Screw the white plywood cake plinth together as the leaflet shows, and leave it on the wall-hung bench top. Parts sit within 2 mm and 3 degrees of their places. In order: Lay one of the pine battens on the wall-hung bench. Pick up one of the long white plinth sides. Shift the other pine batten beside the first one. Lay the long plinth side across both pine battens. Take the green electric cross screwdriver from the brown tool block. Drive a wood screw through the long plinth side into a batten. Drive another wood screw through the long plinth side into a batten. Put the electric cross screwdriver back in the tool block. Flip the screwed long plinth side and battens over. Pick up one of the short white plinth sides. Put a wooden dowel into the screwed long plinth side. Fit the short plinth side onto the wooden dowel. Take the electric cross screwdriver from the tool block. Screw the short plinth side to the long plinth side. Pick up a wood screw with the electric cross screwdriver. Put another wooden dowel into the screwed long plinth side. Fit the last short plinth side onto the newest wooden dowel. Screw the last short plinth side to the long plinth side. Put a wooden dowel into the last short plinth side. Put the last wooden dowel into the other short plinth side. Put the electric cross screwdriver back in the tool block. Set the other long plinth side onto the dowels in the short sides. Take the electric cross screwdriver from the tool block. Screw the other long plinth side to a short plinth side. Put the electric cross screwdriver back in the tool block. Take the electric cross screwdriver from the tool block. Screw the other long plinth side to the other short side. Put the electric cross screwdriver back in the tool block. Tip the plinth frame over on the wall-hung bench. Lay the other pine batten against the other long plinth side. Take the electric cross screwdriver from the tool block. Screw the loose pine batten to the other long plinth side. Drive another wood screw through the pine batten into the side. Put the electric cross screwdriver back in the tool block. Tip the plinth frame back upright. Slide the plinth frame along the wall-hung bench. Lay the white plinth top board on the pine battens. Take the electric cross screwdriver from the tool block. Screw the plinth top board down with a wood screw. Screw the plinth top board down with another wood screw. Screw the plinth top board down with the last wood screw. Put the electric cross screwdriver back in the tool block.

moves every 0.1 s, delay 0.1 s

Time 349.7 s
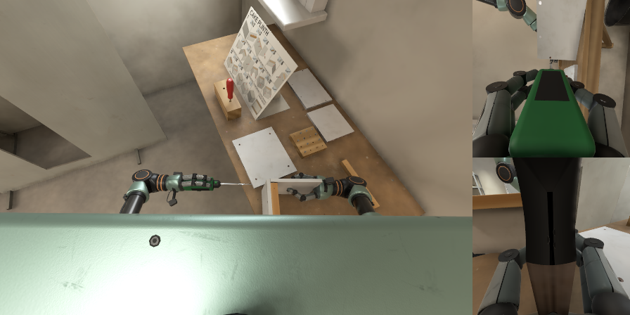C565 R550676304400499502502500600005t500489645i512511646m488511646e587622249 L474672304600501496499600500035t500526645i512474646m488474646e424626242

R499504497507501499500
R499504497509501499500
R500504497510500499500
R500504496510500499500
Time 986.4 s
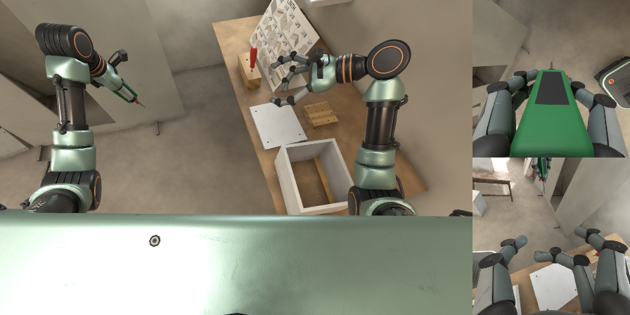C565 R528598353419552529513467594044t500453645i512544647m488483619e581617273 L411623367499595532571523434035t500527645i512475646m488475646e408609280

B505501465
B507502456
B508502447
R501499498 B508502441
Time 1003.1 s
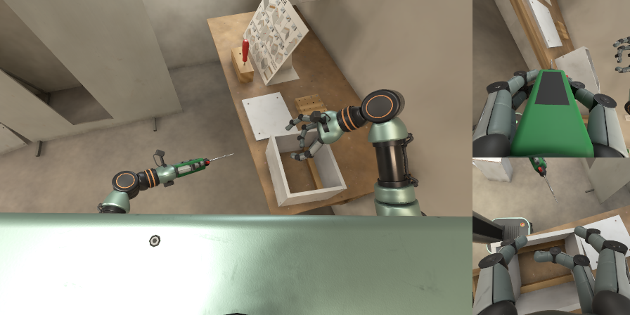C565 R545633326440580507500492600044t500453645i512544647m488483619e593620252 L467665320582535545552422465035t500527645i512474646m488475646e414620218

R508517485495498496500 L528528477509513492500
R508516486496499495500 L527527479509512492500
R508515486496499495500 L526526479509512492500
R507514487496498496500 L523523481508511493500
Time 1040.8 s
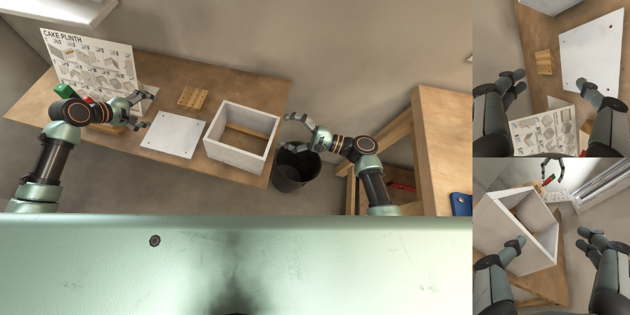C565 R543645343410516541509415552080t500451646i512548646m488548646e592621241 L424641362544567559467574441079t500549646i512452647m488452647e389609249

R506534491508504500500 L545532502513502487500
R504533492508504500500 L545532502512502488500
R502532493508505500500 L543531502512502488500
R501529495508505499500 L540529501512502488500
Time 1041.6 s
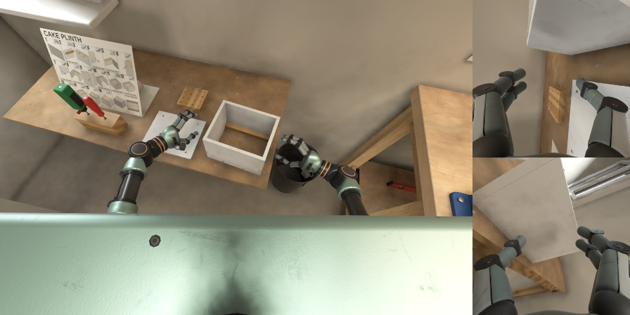C565 R544669339416506554513405530080t500451646i512548646m488548646e583624240 L459665365564526572495595470079t500549646i512452647m488452647e424626246

R496507502505503499500 L519514500506501495500
R497504502504502499500 L515510500505501496500
R497502502502501499500 L510507500503501497500
R498502501501501499500 L507504500502501498500
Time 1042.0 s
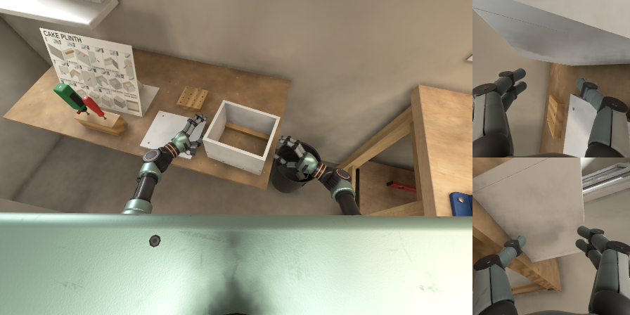C565 R543672341418504557512403523080t500451646i512548646m488548646e580625242 L467671365566515573502598478079t500549646i512452647m488452647e431627250

hold
L501500499
hold
hold
hold
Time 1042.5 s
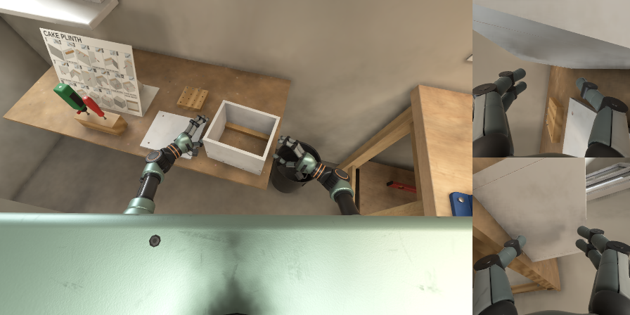C565 R542672341418504558512403523080t500451646i512548646m488548646e579625242 L468672365567514573503598479079t500549646i512452647m488452647e432627252

hold
hold
L499500500
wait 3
R498499499 L501499498
R496499500 L503499497
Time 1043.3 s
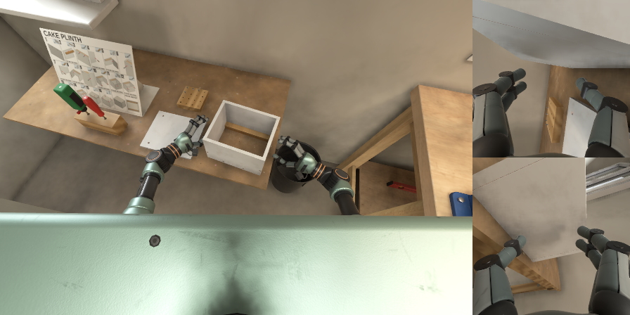C565 R542672341418504558512403523080t500451646i512548646m488548646e579625242 L468672365567514573503598479079t500549646i512452647m488452647e432627252

R494499501 L505499496
R493499501 L506499496
R492499501 L508499496
R492499502 L508499496
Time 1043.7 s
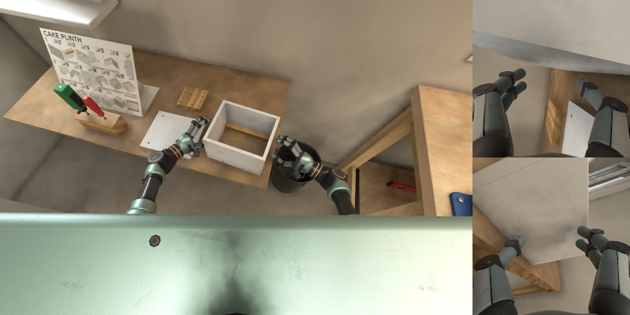C565 R539672342418504558512403523080t500451646i512548646m488548646e577626243 L471672364567514573503598479079t500549646i512452647m488452647e434627251

R493499502 L506499496
R494499501 L505499496
R496499500 L504499497
R496499501 L503499498
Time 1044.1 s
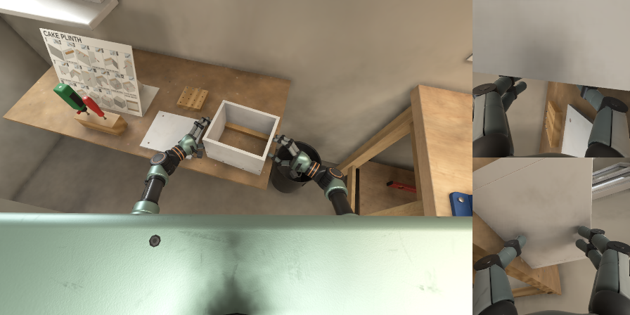C565 R538673342418504558512403523080t500451645i512549646m488548646e576626243 L472672363566514573503598479079t500549646i512452647m488452647e435627250

R496498501i500499501
hold
Ri500498501
L503499498
R495498501i500498501 L504499498
R493498502 L506499497t500501499
R490498502 L509499496
R488498503 L511499496
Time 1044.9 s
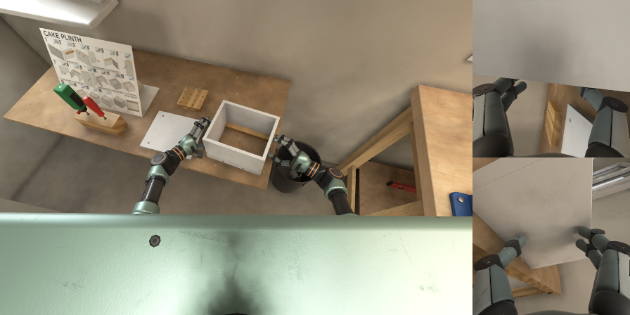C565 R537673342418503558512403523080t500451645i512549646m488548646e576626243 L472672363566514574503598479079t500548645i512452646m488452647e435627249

R487498504t500499500i500497502 L512499495t500502500
R487497504i500496502
R486497505 L513498495
Ri500495502
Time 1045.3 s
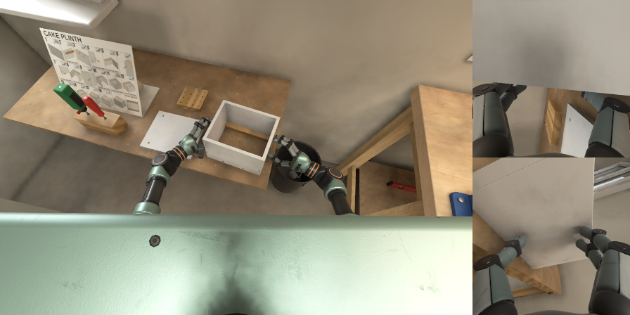C565 R537673342418503558512403523080t500452645i512550646m488548646e576626243 L473672363565514574503598479079t500548645i512451646m488452647e436627249

Rt500497501i500494503 Lt500502501
L513499494
Li500500502
Ri500493503
Rt500496501
Ri500492502 L514499495t500503500i500501501
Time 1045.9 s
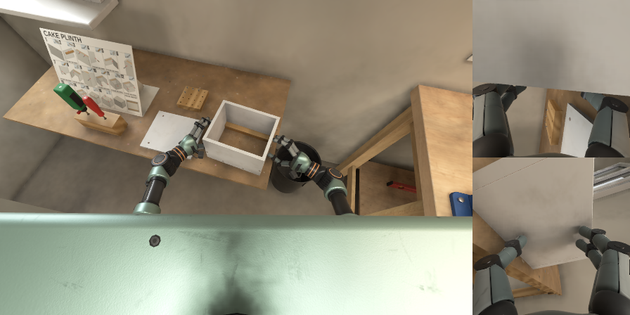C565 R537673342418503558512403523080t500452645i512550646m488548646e576626243 L473672363565515575502598479079t500548646i512452647m488452647e436628248

Ri500492502
hold
R485496505501500500500t500496500i500492502 L514498495500503499500
R486495505 L513496495
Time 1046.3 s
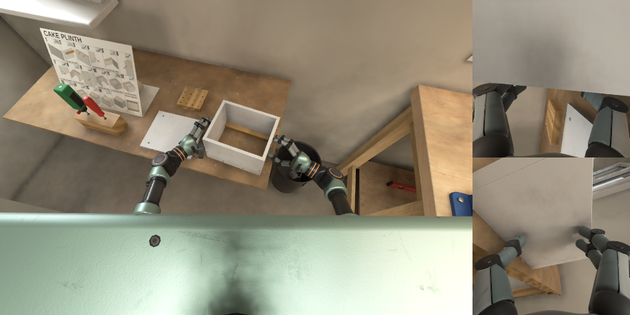C565 R538673342418503558512403523080t500452646i512549646m488548646e576626243 L473672363565514575503598479079t500548646i512452647m488452647e436628249

R486493505i500492502 L513494495t500503500
R486491505 L513492495
R486489504 L513490495i500498500
R486488504500500500500i500496502 L513489495499503499500
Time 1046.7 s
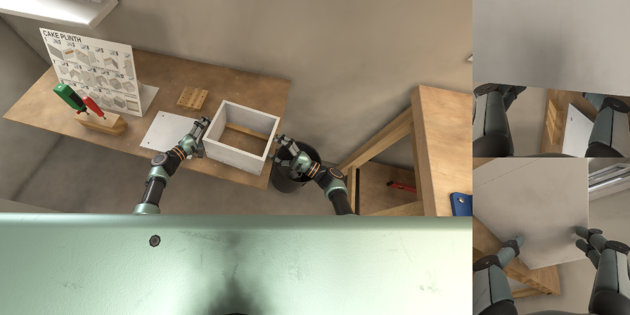C565 R538671342418502558513403522083t500446645i512544646m488548646e576626242 L472671363565514575503598479081t500553646i512456647m488452647e436628247

R485487505497500501500t500504500i500499502 L513487495496503500500t500497500i500494500
R485486506493500502500t500506501i500501503 L512485495492503501500i500492501
R485485507491500502500t500508501i500503503 L512484495490503502500t500494501i500491501
R485485507490499502500t500509501i500504503 L511484496490502502500i500490501
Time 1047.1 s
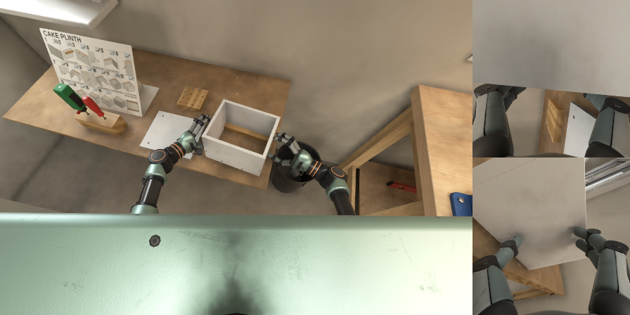C565 R537668342418504557516406530083t500445645i512543646m488548646e577626240 L472667363564522574500596471082t500554645i512457647m488452647e435628245

R485486507490499503500t500509501i500504503 L511485496489502502500t500494500i500490500
R485486507490499503500t500509501i500504503 L511485496489502503500t500494500i500490500
R485486506489499503500 L511485496488502503500
R485485506487499504500t500507500i500502502 L511485496486502503500t500496500i500492500
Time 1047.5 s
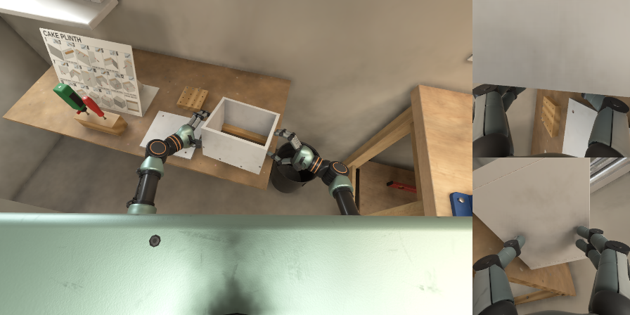C565 R537664342417508555521413544081t500450646i512548647m488548646e578626238 L471663363561538570494590457079t500549645i512452647m488452647e435628243

R484486506486499504500t500506500 L510485496486502503500
R484486506487499504500 L510486497486502503500
R484487506487499504500t500503501 L510487497486502503500
R485488506486498505500i500497502 L509488497486502503500t500501501i500496500
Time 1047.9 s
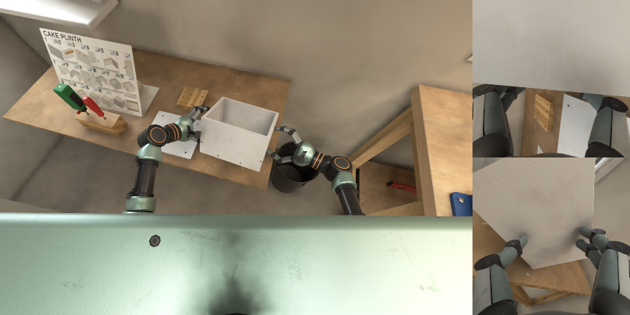C565 R536661343416513553527425561079t500453645i512551647m488548646e579625237 L470659363557555561488579440078t500546645i512449647m488452647e436628247

R485488506486498505500t500502501 L510489497485502503500i500497500
R485489506486498504500t500501501i500496501 L510490498485501503500t500502501i500498500
R485490506486498504500 L511490497486501502500t500503500i500499500
R485491506487499505500i500496501 L511491497486502502500t500503500
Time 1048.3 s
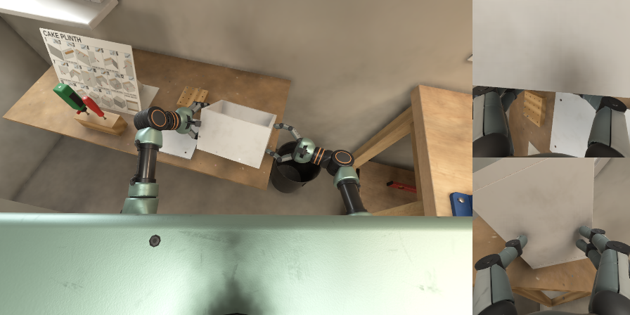C565 R535659344414519548530444577080t500452646i512550647m488548646e580625239 L469656363550573547484561423079t500547646i512450647m488452647e439626257

R485492505487499505500t500501500i500496501 L511493497485502502500t500503500
R485492505486498505500 L511494497485501502500i500499500
R485494505486498505500i500496502 L511495497485501501500t500504500
R485495505486499505500 L512495497485501501500
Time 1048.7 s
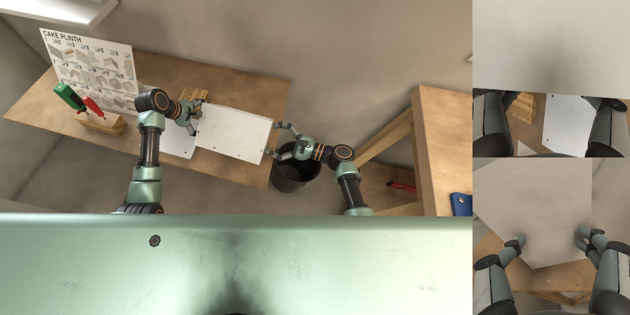C565 R534658344412522543532461586080t500451645i512548646m488548646e580625241 L468655363544583534482545413079t500548646i512451647m488452647e441624264

R484496505486499505500 L512497497485502502500t500504499i500499500
R484497505487499505500 L512498497485502501500
R485497505487498506500 L513499497485501501500
R484498505486498506500 L513501497485501501500i500500499
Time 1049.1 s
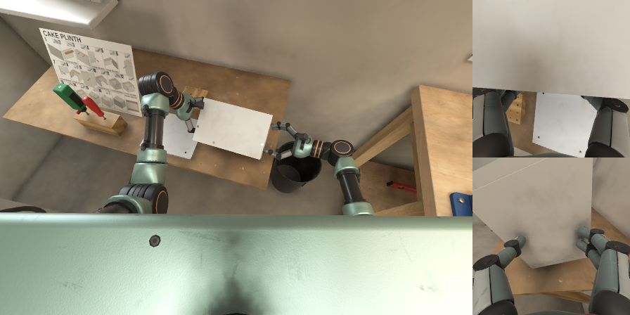C565 R533660344410525537534485593080t500451645i512549647m488548646e579625246 L467656364537592514481522404079t500548645i512451646m488452647e444619277

R484499505486499505500t500502501 L513502497485501501500i500501500
R484501504486499505500 L513502497485501501500t500505500i500501500
R484501505487499505500 L514503496485501501500
R483502505486499505500i500495501 L514504496485501500500
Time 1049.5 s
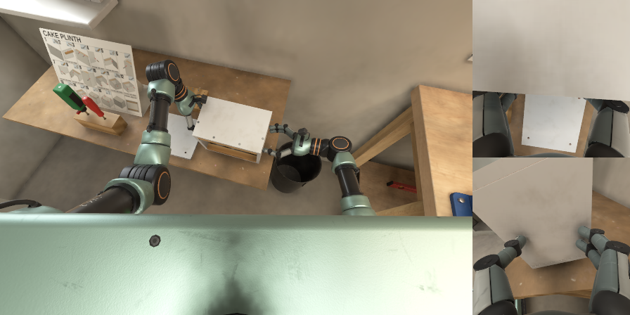C565 R532662345409526531533504594080t500451645i512549647m488548646e579625249 L466658364531595497481503402080t500548645i512451646m488452647e445614285

R483502505486499505500 L514506496485501500500i500501501
R483503504487499505500 L514506496485500500500i500502501
R484502504492500504500 L515505495490500499500t500506500
R484501504t500501501i500494501 L516503494496501497500
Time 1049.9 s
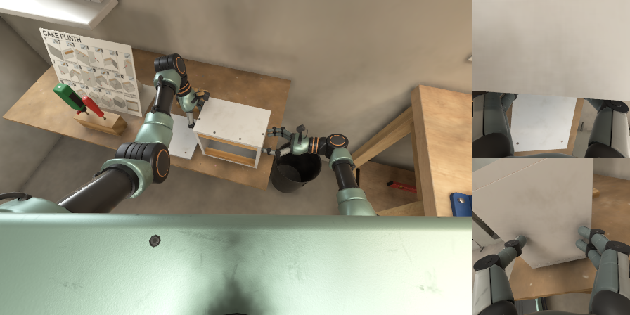C565 R531666345407527524531524592080t500452645i512549647m488548646e577624255 L465662364526594479483483403079t500548645i512451646m488452647e446605296

R485499503 L517502493i500503501
R484498503 L517501493t500507500
R484498504 L518501493
R484497504 L518501494t500507500
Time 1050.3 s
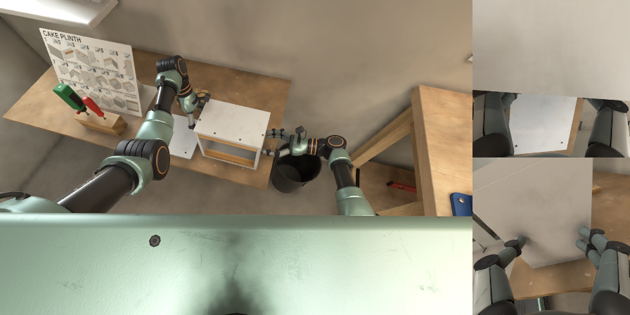C565 R531668345407527524531525592080t500451645i512549646m488548646e576624257 L465664365525594478482482403079t500548645i512451647m488452647e446604297

R484497505i500494501 L518502494t500507500i500503501
R484497504 L517503493i500503500
R484498504
Ri500494502 L517504493
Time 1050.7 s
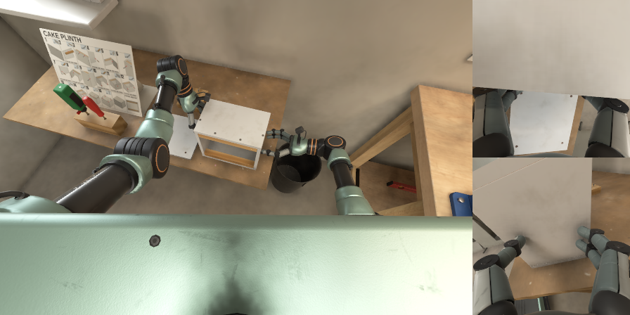C565 R531669345406526524531526592081t500450645i512548646m488548646e576624258 L465664365525594478482482403080t500549645i512452647m488452647e446603298

hold
R484498503501500500500 Lt500506500
Ri500495502
hold
Rt500503501 L516504492t500505500
R486498503 L514504493
R489498502t500504501 L511504493
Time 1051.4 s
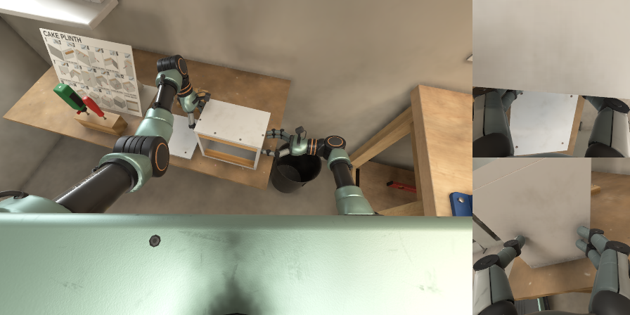C565 R531669346406526524531526592081t500450645i512547646m488548646e576624258 L465664365526594478482482403080t500550645i512453646m488452647e446602299

R493498501i500496502 L507504494
R497498500 L504504495t500504500i500501501
R500498499 L500503497
R504498498 L496502499t500502500
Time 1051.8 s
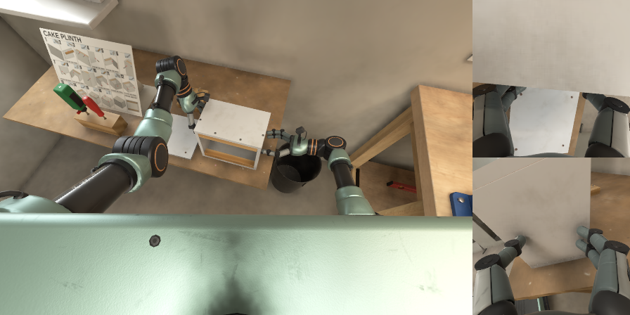C565 R531669346407525525531525592079t500451646i512547648m488548646e577624257 L465665365527593478482482403083t500552645i512452646m488452647e445603299

R506498497t500500499i500497500 L494500500t500499500
R507499497t500498499i500501499 L493499500t500496500
Ri500503498 Li500499500
R501499498i500504499 L498499499t500497500
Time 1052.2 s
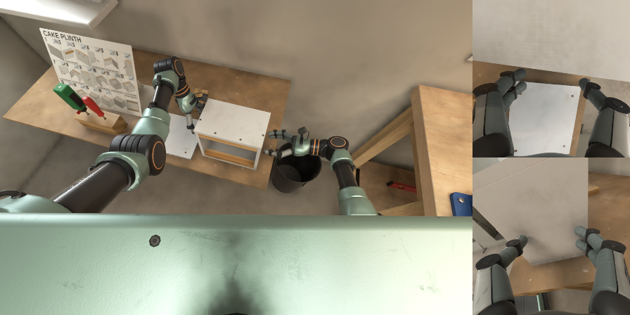C565 R533668345406525524531525592076t500453646i512544648m488548646e578624257 L463666365528593477481482404083t500552645i512453647m488452647e444602300

Rt500499500i500503499
Lt500499500
hold
hold
R504499496498501501500 L493498500
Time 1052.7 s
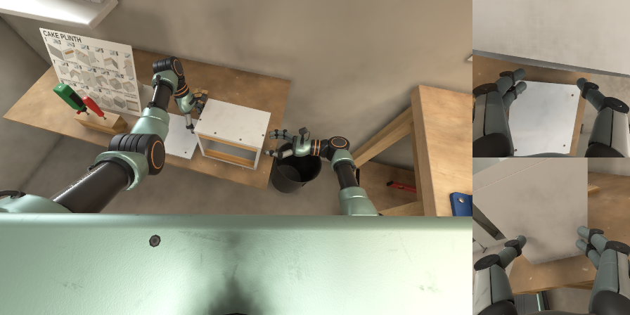C565 R533668345406525524531525592080t500451646i512548647m488548646e578624257 L463666365528593477481482404080t500549645i512453647m488452647e443602300

R509498492496501502500 L485497503
R510498487493502504500 L479492505502500498500
R508497484490503506500 L475485507505501496500
R508497480486504508500 L474475507507502493500
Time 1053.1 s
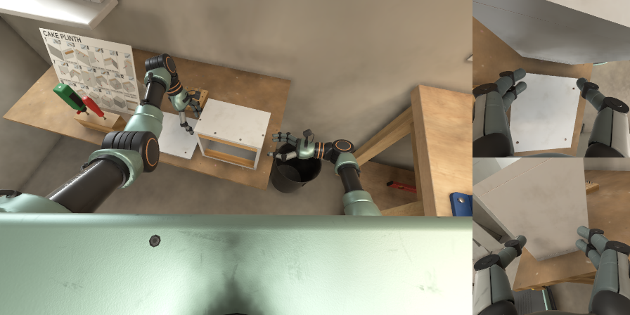C565 R537668341406523525532534589080t500451646i512548647m488548646e580624254 L456664367530593478481484403080t500549645i512453647m488452647e440601301

R509496478485504509500 L476467507509503491500
R509497477485505509500 L478464507510503490500
R510497477485505509500 L478464507511503490500
R509497478484504509500 L478464507511504490500
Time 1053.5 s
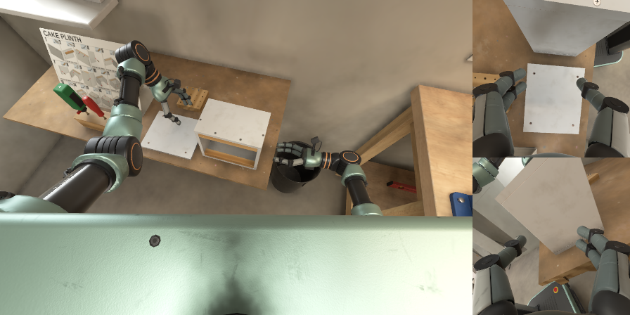C565 R541667332405517527532556577080t500451646i512548647m488548646e585624246 L447650371541591489476500403080t500549645i512453647m488452647e430602299

R510497478484504509500 L478464508510504490500
R508497479486504508500 L480466508509503490500
R508498480487504507500 L482469507509502491500
R507498484489504506500 L485475504508502492500
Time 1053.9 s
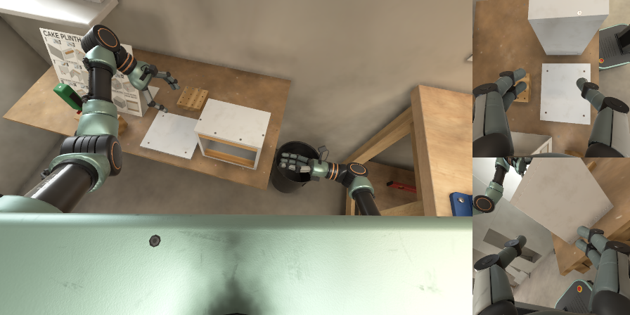C565 R545666323405512530528577558080t500451646i512548647m488548646e590622235 L437634376554584501472520406080t500549645i512453647m488452647e417599297

R506498487492503505500 L488480503506502494500
R504498491494502504500 L491485503504501496500
R502499494496501503500 L495490502502501497500
R501499497 L498495500
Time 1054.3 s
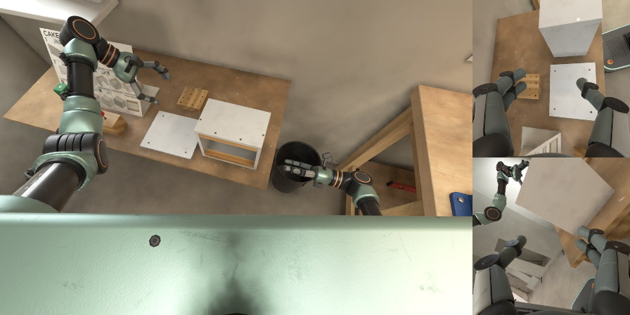C565 R547665319406509532525583549080t500451646i512548647m488548646e591621232 L434628378560580505472527408080t500549645i512453647m488452647e413597298

hold
hold
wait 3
L500499498501500500500
hold
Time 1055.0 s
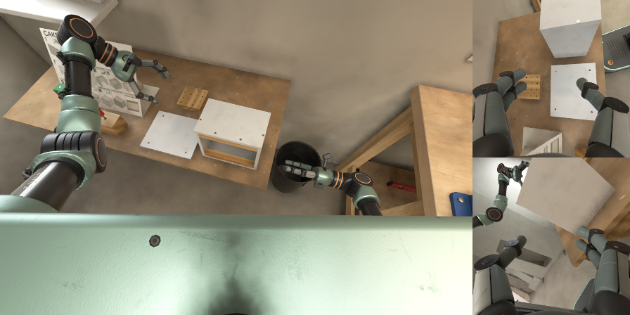C565 R547665319406509532524584549080t500451646i512548647m488548646e591621231 L434627377560579505471528408080t500549645i512453647m488452647e413597297

hold
L500499499
hold
B507501497
B520502491
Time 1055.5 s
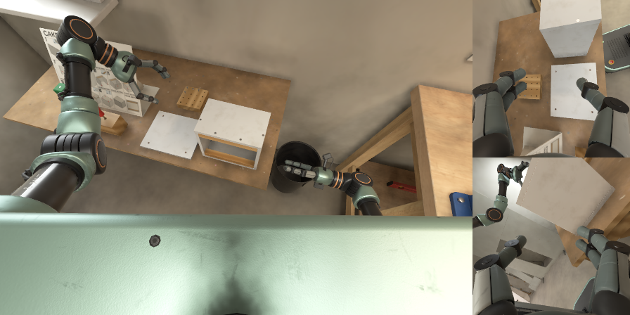C565 R547665319406509532524584549080t500451646i512548647m488548646e591621231 L433627377560579506471528409080t500549645i512453647m488452647e412597297

B534503484
B544504479
B552505476
B556506475
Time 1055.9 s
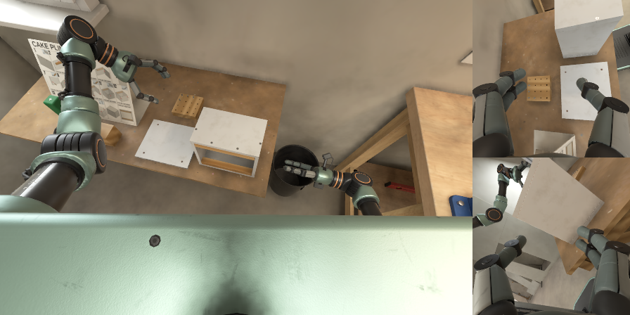C565 R547665320406509532524584549080t500451646i512548647m488548646e591621233 L434627378560579506471529409080t500549645i512453647m488452647e413597299

B555505475
B549505477
B543504479
B532503484
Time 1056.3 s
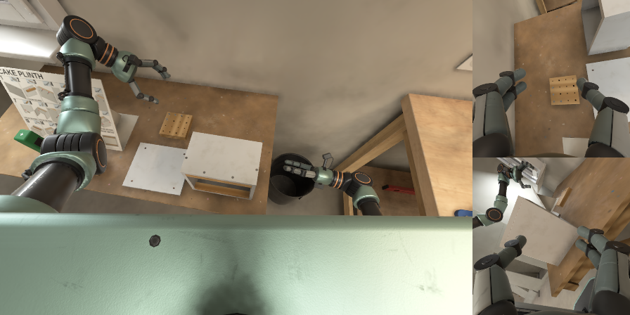C565 R547665318406509532524584549080t500451646i512548647m488548646e592621230 L434628377561579505471528408080t500549645i512453647m488452647e413597296

B518501491
hold
hold
hold
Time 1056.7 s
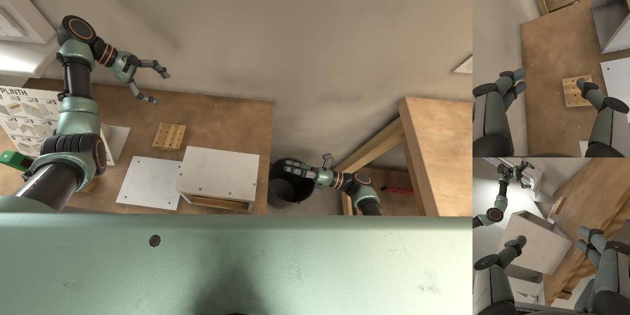C565 R547665317406509532524584549080t500451646i512548647m488548646e592621229 L434628376560579505471528408080t500549645i512453647m488452647e412598295

hold
hold
hold
hold
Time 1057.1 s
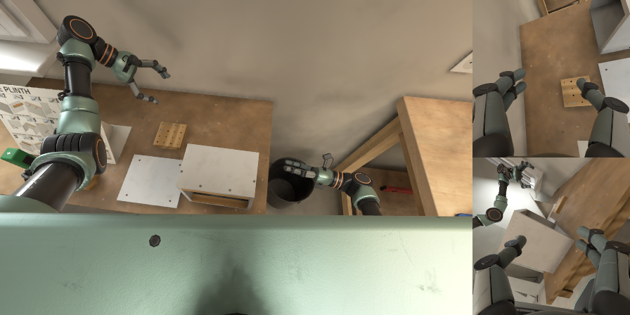C565 R547665319406509532524584549080t500451646i512548647m488548646e591621232 L434627378561579506471529409080t500549645i512453647m488452647e412597298

hold
R500498497
hold
L500500499
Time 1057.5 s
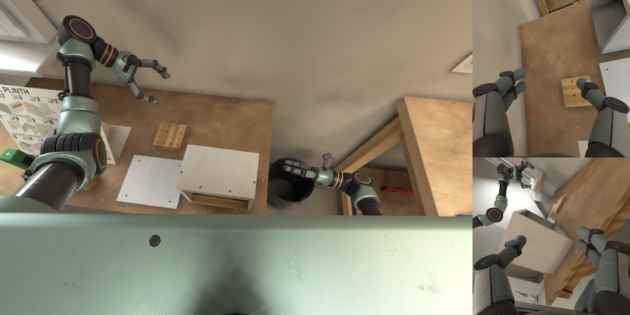C565 R547665319406509532524584549080t500451646i512548647m488548646e591621232 L434627377561579506471529409080t500549645i512453647m488452647e412597297

R498500499499500501500 L501502495502500499500
R496500497498500501500 L502506488505500497500
R494499494497501502500 L503510479509501496500
R492499492496501503500 L504513473512501494500
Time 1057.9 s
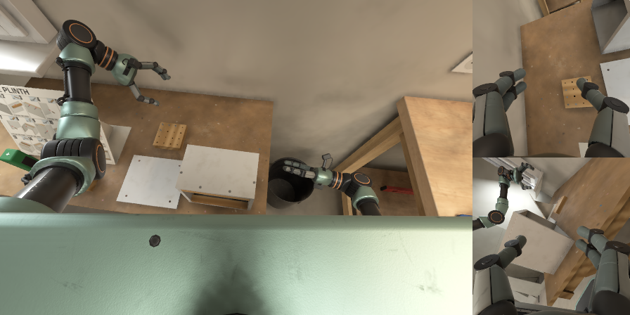C565 R546665318406508532524585548080t500451646i512548647m488548646e591621231 L434629375562578508472532409080t500549645i512453647m488452647e411600293

R490499490495501503500 L505517468515501493500
R488499490494501503500 L507520464517501492500
R488500490494502504500 L507521463517502491500
R488500491494502504500 L507520463517502491500
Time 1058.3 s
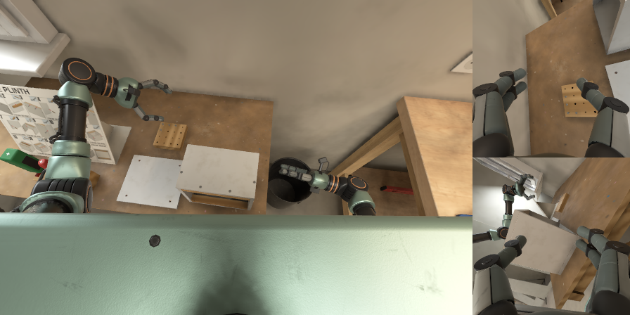C565 R542665315406507533521589541080t500451646i512548647m488548646e589621227 L437636363569569523474553419080t500549645i512453647m488452647e402611272

R488499491494501504500 L507520463517501491500
R489499490494501504500 L507521464517501491500
R489500490494501504500 L507521465517502491500
R488500490494501504500 L508522464517502491500
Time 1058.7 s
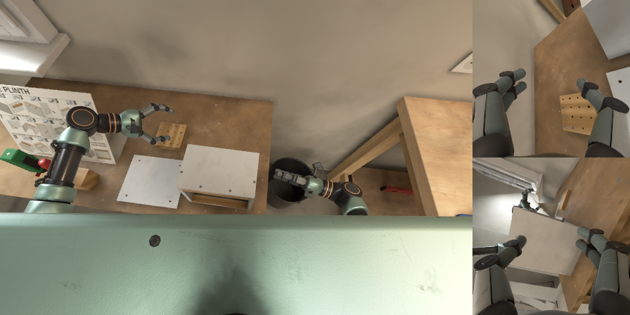C565 R537665311406504534516593532080t500451646i512548647m488548646e586622224 L440644348577552537481574435080t500549645i512453647m488452647e394613248

R488500491494501503500 L508522463517502491500
R489500491493501503500 L507522464517501492500
R489499490494501504500 L507520465517501492500
R490499491495501504500 L506519467516501493500
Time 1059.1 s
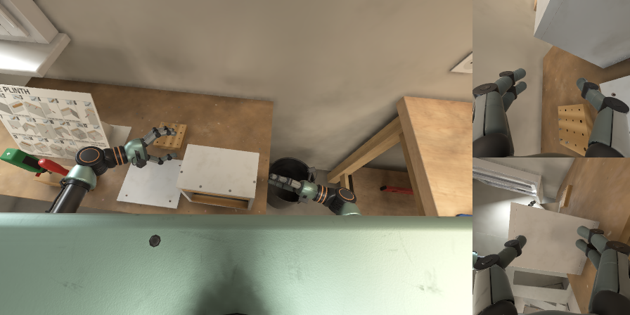C565 R532666308407503536512597523080t500451646i512548647m488548646e582622220 L443654334583532545490589456080t500549645i512453647m488452647e394613231

R491500492495501503500 L506517470515501493500
R492500493495501503500 L506515474513501494500
R493500494496501503500 L506513478512501495500
R494500494497501502500 L505511481510501496500
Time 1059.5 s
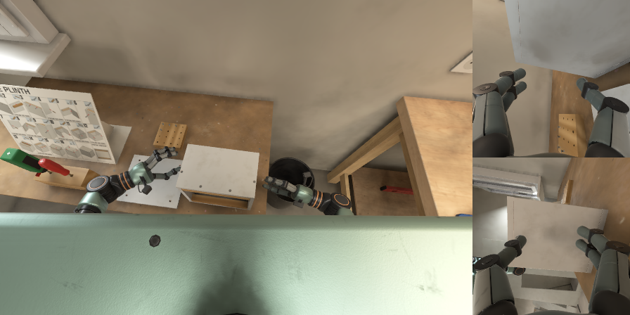C565 R528666304407501537506599514080t500451646i512548647m488548646e578622216 L446662320586511549500598478080t500549645i512453647m488452647e402616222

R495500495497501501500 L504509484507501497500
R496499496498500501500 L503507487506501497500
R497499498499500501500 L502505491504501498500
R498499498499500501500 L501503494503501499500
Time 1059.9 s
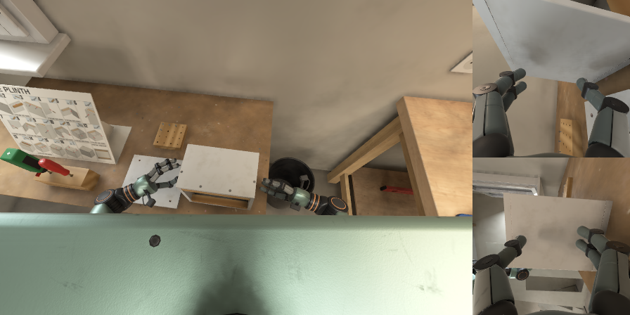C565 R526666303407500538505599511080t500451646i512548647m488548646e576622214 L447665314587501549505599489080t500549645i512453647m488452647e406618222

L501501497
hold
hold
hold
hold
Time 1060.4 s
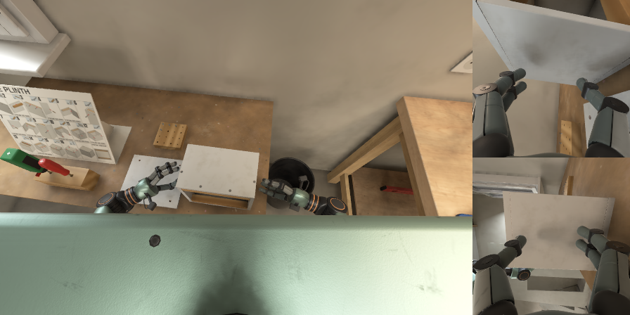C565 R525666302407500538504599510080t500451646i512548647m488548646e576622214 L448666313587500549505599491080t500549645i512453647m488452647e406618222

R500500500 L500500500
R500500501 L500500501
hold
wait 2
R499499499 L502499499
